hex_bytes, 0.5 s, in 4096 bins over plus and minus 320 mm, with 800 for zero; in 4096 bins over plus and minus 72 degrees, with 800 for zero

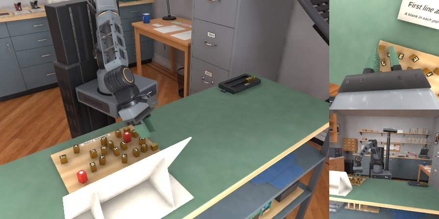R -62 497 692, 43 87 -25, -51 1 -86, 25. Base. Camera 1442, -1 51 86, 100 2 0

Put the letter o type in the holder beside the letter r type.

7D084383B7F27FD815BC0800800800
